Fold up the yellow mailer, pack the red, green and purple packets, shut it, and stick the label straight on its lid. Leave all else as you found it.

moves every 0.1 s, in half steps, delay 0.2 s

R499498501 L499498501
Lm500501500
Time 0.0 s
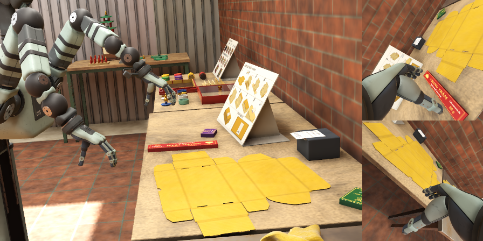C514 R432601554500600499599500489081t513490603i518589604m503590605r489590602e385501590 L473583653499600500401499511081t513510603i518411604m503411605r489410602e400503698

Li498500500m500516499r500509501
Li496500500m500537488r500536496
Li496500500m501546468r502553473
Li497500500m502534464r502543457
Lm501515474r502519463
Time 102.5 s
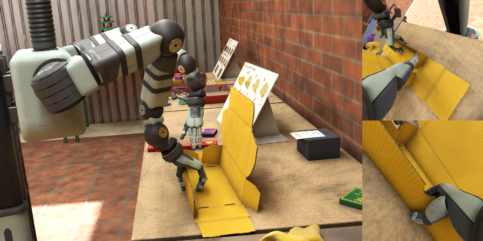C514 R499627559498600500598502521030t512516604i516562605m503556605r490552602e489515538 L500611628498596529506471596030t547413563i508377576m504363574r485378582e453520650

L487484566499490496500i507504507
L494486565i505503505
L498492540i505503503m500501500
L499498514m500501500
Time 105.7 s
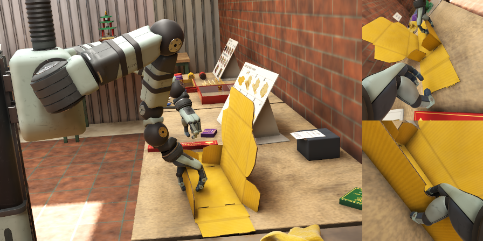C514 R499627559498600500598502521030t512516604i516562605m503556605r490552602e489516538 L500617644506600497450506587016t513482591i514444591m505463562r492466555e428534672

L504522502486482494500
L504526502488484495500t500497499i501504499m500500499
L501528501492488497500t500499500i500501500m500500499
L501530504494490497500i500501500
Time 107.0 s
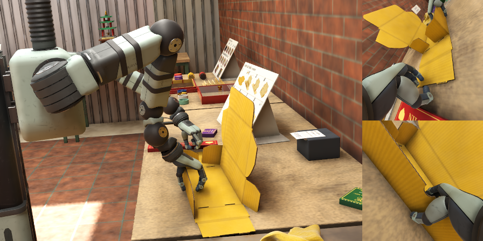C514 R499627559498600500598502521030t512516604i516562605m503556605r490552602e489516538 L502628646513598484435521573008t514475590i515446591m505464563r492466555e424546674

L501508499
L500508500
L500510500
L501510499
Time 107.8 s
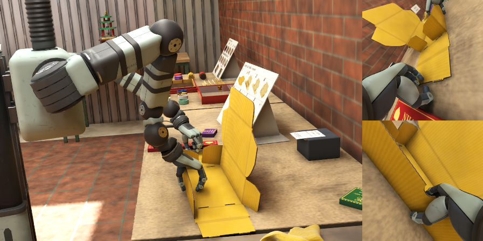C514 R499627559498600500598502521030t512516604i516562605m503556605r490552602e489516538 L502631646513598484435521573008t514475590i515446591m505464563r492466555e425547673

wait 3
L500500497
L500500494
L502500493
L502502493
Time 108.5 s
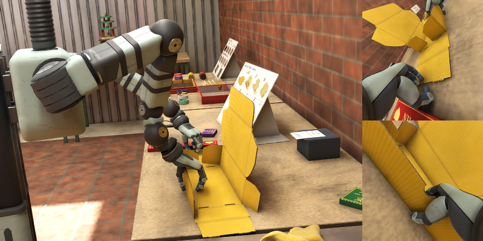C514 R499627559498600500598502521030t512516604i516562605m503556605r490552602e489516538 L502631645513598484435521573009t514476590i515446591m505464563r492466555e425547674

L502502493
L500500492
L500500492
L502502493
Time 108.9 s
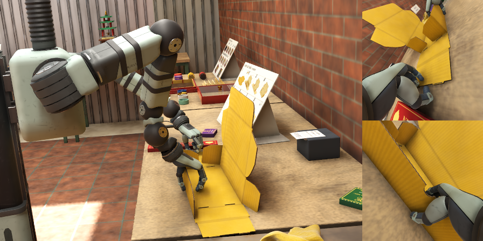C514 R499627559498600500598502521030t512516604i516562605m503556605r490552602e489516538 L502631644513598484435521573009t514476590i515446591m505464563r492466555e425547673

L502502493
L500502492
L501502489
L501500499
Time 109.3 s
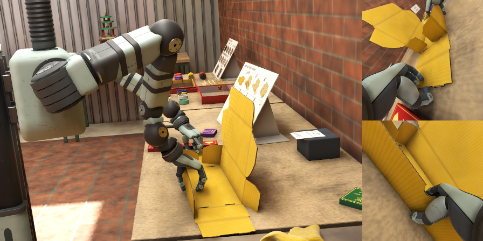C514 R499627559498600500598502521030t512516604i516562605m503556605r490552602e489516538 L502631643513598484435520573009t514476591i515446591m505464563r492466555e425547673

hold
L501502499t502499500
hold
hold
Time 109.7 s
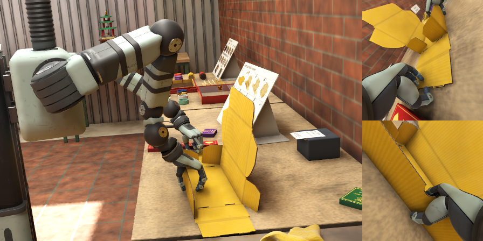C514 R499627559498600500598502521030t512516604i516562605m503556605r490552602e489516538 L502631643513598484435521573010t514477591i515446591m505464563r492466555e425547673

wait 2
L500502492
L501502486t502498499
L501500486
L501498486
L501492486499500499500t504496499
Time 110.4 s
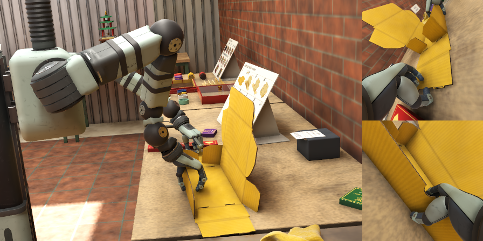C514 R499627560498600500598502521030t512516604i516562605m503556605r490552602e489516538 L502631643513598485435520573011t513478591i515446591m505464563r492466555e425547673

L501484489
L502476487t504495498
L504472483
L507464478t505494497
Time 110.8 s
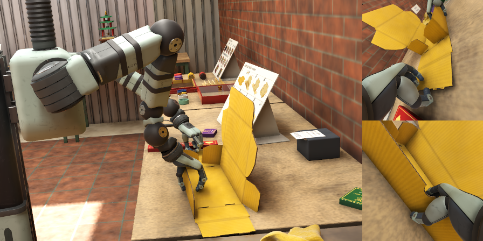C514 R499627560498600500598502521030t512516604i516562605m503556605r490552602e489516538 L502629642514598484435521573011t513478592i515446591m505464563r492466555e424546674

L509460471
L509460462t504493497
L511464455
L511472447t504493497
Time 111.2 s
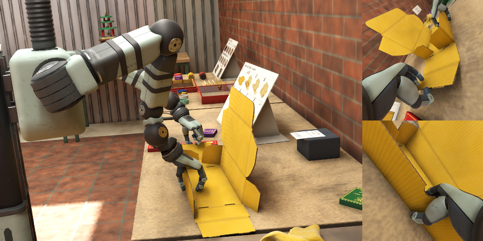C514 R499627560498600500598502521030t512516604i516562605m503556605r490552602e489516538 L503622640514598485434521573011t514478591i515446591m505464563r492466555e423542675

L510480445
L507484448t501496499
L505492449
L507500454t499497500e516506491
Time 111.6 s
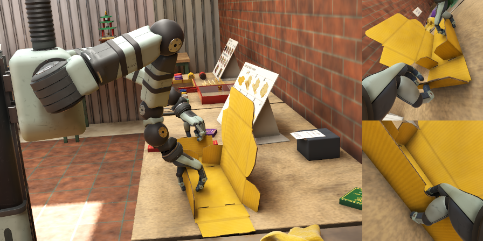C514 R499627559498600500598502521030t512516604i516562605m503556605r490552602e489516538 L505615628514598484435521573007t517474589i515446591m505463562r492466555e425539674

L506504459t499499501e515512492
L504506469t499500502
L504504480t499501502
L502502487
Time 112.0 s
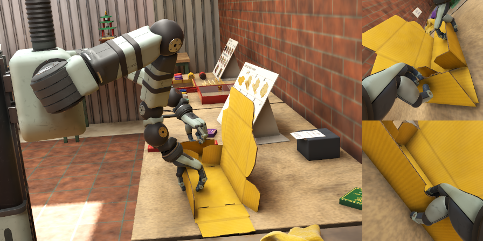C514 R499627559498600500598502521030t512516604i516562605m503556605r490552602e489516538 L506615620514598484435521573005t516472589i515446591m505464563r492466555e428540672

Lt499501501
hold
L500500503t500501500
L499496520
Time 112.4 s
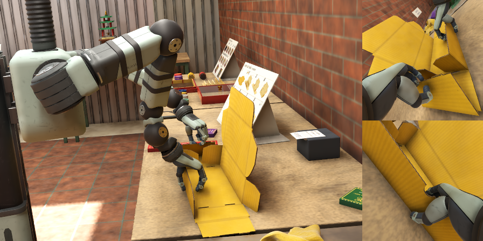C514 R499627559498600500598502521030t512516604i516562605m503556605r490552602e489516538 L506616617514598484435521573008t514475591i515445592m505464563r492466555e429540672

L497494535
L496496547
L496500552t501500499
L494506554
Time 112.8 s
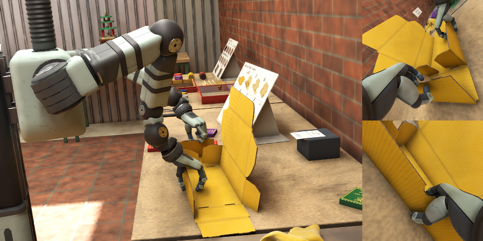C514 R499627559498600500598502521030t512516604i516562605m503556605r490552602e489516538 L506615622514598484435521573009t514476591i515445592m505464563r492466555e427540673

L494514556t500500499
L495520551
L495522542
L495522524
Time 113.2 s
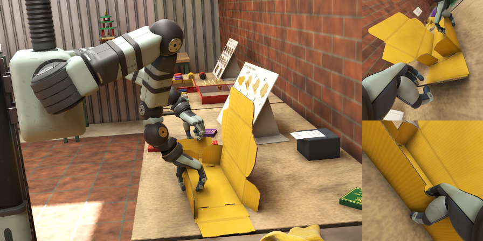C514 R499627559498600500598502521030t512516604i516562605m503556605r490552602e489516538 L504617635514598484435521573009t515476590i515445592m505464563r492466555e424539675

L497522506
L501518483
L503512470
L503506476
